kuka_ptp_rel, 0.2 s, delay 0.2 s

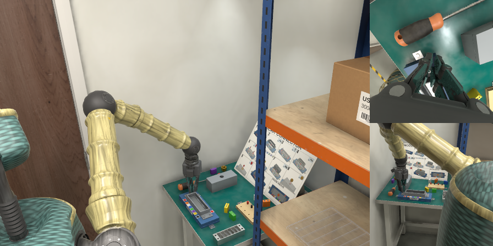R joints 124 -10 -43 103 57 -50 134, 687 -490 46, -1 0 -100, -35 -94 0, 7. Torso joints 562. Camera -611 -378 1009, 90 -6 -43, -10 -99 -6

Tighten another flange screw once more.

PTP_REL {A1 1.70, A2 -1.11, A3 -1.32, A4 0.56, A5 -1.15, A6 -1.99, A7 -0.51}
GRIP(22.3)
